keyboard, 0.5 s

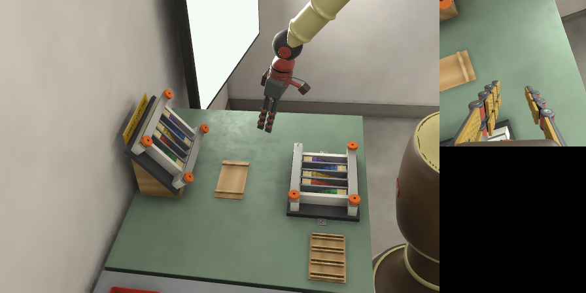R 76 917 1181, -19 98 9, 45 1 89, 45. Base. Camera 1022, -6 65 76, 100 8 0

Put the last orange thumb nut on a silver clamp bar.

> a111 f3 w53 i1 q37 j7
